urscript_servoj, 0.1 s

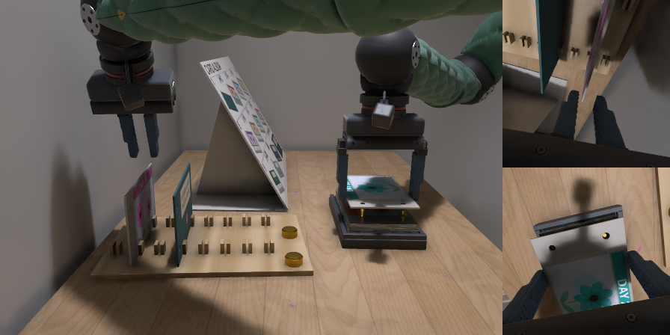R joints 24 26 -54 110 34 -101 148, 580 -40 869, 0 0 -100, 100 1 0, 99. L joints 56 15 -62 62 69 -73 -49, 940 -22 942, 3 -38 -92, 100 8 0, 20. Torso joints 915. Base. Camera 732 635 1092, 6 -96 -26, -100 -6 -1
servoj([0.4112, 0.4473, -0.9415, 1.9144, 0.5981, -1.7642, 2.5748]) # right
rq_move(26) # right
servoj([0.9706, 0.2584, -1.0771, 1.0802, 1.2075, -1.2764, -0.8549]) # left
rq_move(209) # left
set_torso([0.915])
set_base([0.000, 0.000, 0.0000])

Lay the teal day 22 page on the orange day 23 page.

servoj([0.4099, 0.4468, -0.9404, 1.9140, 0.5972, -1.7641, 2.5780]) # right
rq_move(58) # right
servoj([0.9676, 0.2571, -1.0772, 1.0757, 1.2065, -1.2726, -0.8587]) # left
set_base([0.000, 0.000, -0.0001])
